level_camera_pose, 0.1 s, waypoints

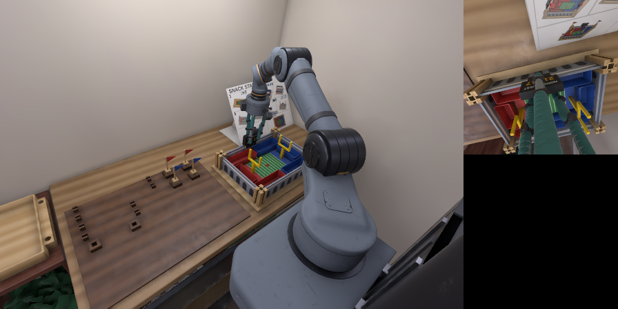R 134 602 876, -1 100 1, 36 0 93, 45. Base. Camera 719, 4 63 78, 100 -6 0
R534651469499600501536500593045 B500500500

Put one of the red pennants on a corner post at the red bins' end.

R528639467500600499536500593045
